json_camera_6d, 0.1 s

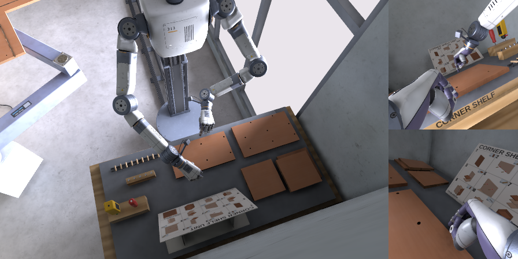R 32 228 1398, 38 31 87, 68 55 -49, 0, tips 21 44 81, 17 48 124, 6 43 74, -10 40 66, -22 39 59. L 38 25 1497, -21 87 44, -19 -48 86, 0, tips 21 -44 81, 17 -48 124, 6 -43 74, -10 -40 66, -22 -39 60. Base. Camera 1412, 0 -43 -90
{"right": {"position": [0.032, 0.228, 1.398], "rotation": [0.630, -0.776, 0.002, 0.677, 0.548, -0.491], "gripper": 0.000, "thumb": [0.021, 0.044, 0.081], "index": [0.017, 0.048, 0.124], "middle": [0.006, 0.043, 0.074], "ring": [-0.010, 0.040, 0.066], "little": [-0.022, 0.039, 0.059]}, "left": {"position": [0.038, 0.025, 1.497], "rotation": [-0.959, -0.095, -0.266, -0.191, -0.476, 0.858], "gripper": 0.000, "thumb": [0.021, -0.044, 0.081], "index": [0.017, -0.048, 0.124], "middle": [0.006, -0.043, 0.074], "ring": [-0.010, -0.040, 0.066], "little": [-0.022, -0.039, 0.060]}, "base": [0.000, 0.000, 0.000]}

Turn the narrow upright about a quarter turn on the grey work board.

{"right": {"position": [0.031, 0.231, 1.412], "rotation": [0.631, -0.776, 0.004, 0.677, 0.548, -0.492], "gripper": 0.000, "thumb": [0.021, 0.044, 0.081], "index": [0.017, 0.049, 0.124], "middle": [0.006, 0.043, 0.074], "ring": [-0.010, 0.040, 0.066], "little": [-0.021, 0.039, 0.060]}, "left": {"position": [0.040, 0.036, 1.506], "rotation": [-0.959, -0.096, -0.267, -0.192, -0.477, 0.858], "gripper": 0.000, "thumb": [0.021, -0.044, 0.081], "index": [0.017, -0.047, 0.125], "middle": [0.006, -0.044, 0.074], "ring": [-0.010, -0.040, 0.066], "little": [-0.023, -0.039, 0.060]}, "base": [0.000, 0.000, 0.000]}
